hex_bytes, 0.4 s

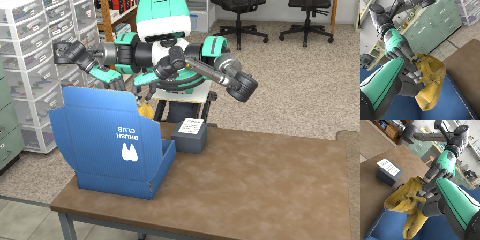R -261 672 1377, 16 98 -10, 95 -18 -26, 0, tips 13 43 123, 23 58 126, 2 58 126, -13 50 122, -27 52 110. L -165 673 1346, -18 98 -1, 94 17 -30, 0, tips 17 -42 124, 21 -58 126, 3 -56 126, -13 -49 122, -27 -50 109. Base. Camera 926, -3 49 87, 100 5 0

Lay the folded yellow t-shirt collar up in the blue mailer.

77C80681E804838845FFF80080080080080080080080080080080080080080080077781B81A7FF8377BFFFF800800800800800800800800800800800800800800800800800800
